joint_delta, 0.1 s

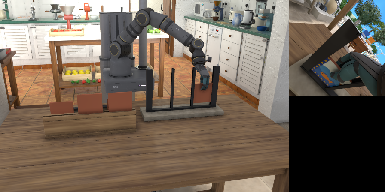R joints -42 37 11 85 -55 46 83, 475 360 910, 4 -5 -100, 100 1 4, 3, tips 13 30 104, 20 46 105, 5 46 105. Torso joints 514. Base. Camera 1632 -156 1339, -92 18 -36, 19 98 1

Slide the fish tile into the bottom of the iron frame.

R492514489510484482526497t501511496i498494497m501495498 B500500500
